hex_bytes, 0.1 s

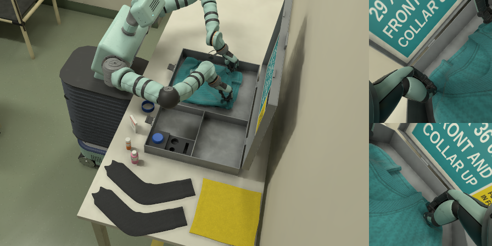R 281 1393 1252, 9 100 -2, 96 -9 -26, 0, tips 14 37 102, 17 48 105, 4 46 104. L 324 1393 1453, 8 100 -3, -96 9 25, 0, tips 12 -41 101, 17 -46 105, 3 -44 103. Base. Camera 1426, 5 79 62, 100 -6 0

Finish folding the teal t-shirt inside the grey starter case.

8087FE7C0833815803FFF8008008008008008008008008007FD7FD7BA7B77F9802FFF800800800800800800800800800800800800
